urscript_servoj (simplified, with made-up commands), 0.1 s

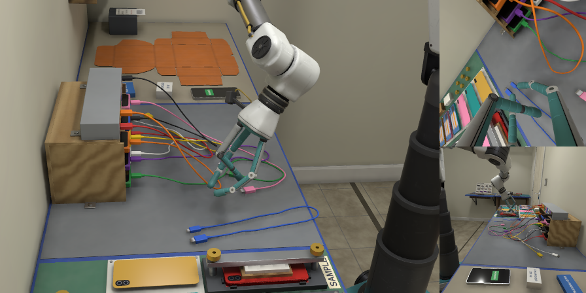R joints 76 32 -101 103 -143 72 90, 587 -72 942, 57 -5 -82, -82 7 -58, 46, tips 0 53 154, 15 9 200, -15 9 200. Torso joints 519. Base. Camera 1068 762 1596, -44 -74 -50, -87 48 5
servoj([1.3294, 0.5578, -1.7682, 1.8053, -2.4965, 1.2595, 1.5776])
rq_move(188)
set_thumb([0.000, 0.053, 0.154])
set_index([0.015, 0.009, 0.200])
set_middle([-0.015, 0.009, 0.200])
set_torso([0.519])
set_base([0.000, 0.000, 0.0000])

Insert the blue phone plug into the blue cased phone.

servoj([1.3013, 0.5297, -1.7926, 1.7347, -2.5225, 1.1973, 1.5692])
set_index([0.016, 0.010, 0.200])
set_middle([-0.015, 0.008, 0.200])
set_base([0.000, 0.000, 0.0001])
